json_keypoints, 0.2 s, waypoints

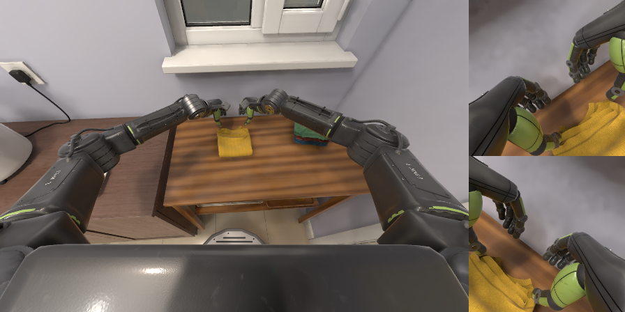R 636 -43 75, 5 26 -97, 95 30 13, 48, tips 15 15 125, 21 79 125, 4 79 126, -13 79 122, -28 81 110. L 626 56 76, 10 -26 -96, -98 13 -14, 48, tips 15 -16 124, 21 -78 125, 4 -79 125, -13 -79 121, -27 -81 110. Base. Head 0 57. Camera 94 0 598, 54 0 -84, 0 -100 0
{"right": {"points": [629.2, -73.8, 190.5, 603.5, -53.4, 70.2, 668.0, -33.0, 79.2], "thumb": [14.8, 15.5, 124.6], "index": [20.9, 78.8, 125.5], "middle": [4.1, 78.7, 125.5], "ring": [-12.7, 79.3, 121.6], "little": [-28.1, 81.4, 109.6]}, "left": {"points": [613.4, 86.7, 191.1, 592.5, 60.0, 71.1, 659.0, 51.5, 80.5], "thumb": [14.7, -15.7, 124.1], "index": [21.4, -78.2, 125.3], "middle": [4.3, -78.6, 125.3], "ring": [-12.6, -79.0, 121.4], "little": [-27.2, -80.8, 109.7]}, "base": [0.0, 0.0, 0.000], "head": [0.001, 1.002]}

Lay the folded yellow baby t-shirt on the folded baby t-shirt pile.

{"right": {"points": [632.2, -68.3, 171.4, 582.8, -56.8, 55.5, 658.6, -29.5, 53.9], "thumb": [14.7, 8.8, 124.7], "index": [20.9, 84.0, 125.5], "middle": [4.1, 85.1, 125.5], "ring": [-12.8, 85.7, 121.6], "little": [-27.7, 87.4, 109.5]}, "left": {"points": [617.6, 84.2, 172.2, 573.1, 61.8, 56.5, 648.3, 49.6, 55.1], "thumb": [14.7, -10.8, 124.1], "index": [21.4, -82.5, 125.3], "middle": [4.3, -82.8, 125.3], "ring": [-12.6, -82.8, 121.4], "little": [-27.2, -84.7, 109.7]}, "base": [-0.2, 0.0, 0.000]}
